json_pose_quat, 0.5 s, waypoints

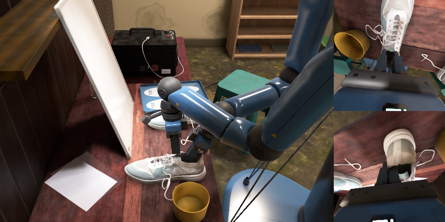R 395 15 57, 42 6 -91, -12 99 1, 8. L 436 57 125, -14 10 -99, 24 -96 -13, 19. Base. Camera 293 772 825, 19 -78 -60, -97 -25 1
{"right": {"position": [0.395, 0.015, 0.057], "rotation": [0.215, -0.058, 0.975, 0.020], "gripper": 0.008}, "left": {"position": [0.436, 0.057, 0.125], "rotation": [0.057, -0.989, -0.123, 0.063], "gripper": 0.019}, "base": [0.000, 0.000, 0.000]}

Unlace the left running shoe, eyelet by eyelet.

{"right": {"position": [0.394, 0.014, 0.054], "rotation": [0.214, -0.058, 0.975, 0.019], "gripper": 0.000}, "left": {"position": [0.434, 0.035, 0.122], "rotation": [0.059, -0.988, -0.118, 0.074]}}
